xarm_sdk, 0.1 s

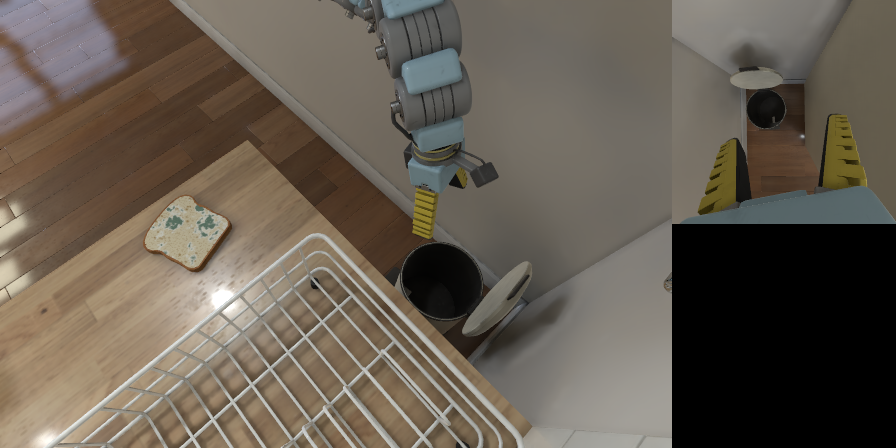R 613 -94 888, 32 -3 -95, 6 -100 6, 92. Base. Camera 677 -435 1467, -29 33 -90, 78 62 -3
arm.set_servo_cartesian([612.7, -94.0, 887.7, 176.6, -18.7, 4.7])
arm.set_gripper_position(849)
base.move(0.0, 0.0, 0.0)

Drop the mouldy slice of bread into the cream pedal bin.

arm.set_servo_cartesian([612.6, -94.0, 906.3, 176.7, -18.7, 4.7])
base.move(-0.1, 0.0, 0.0)
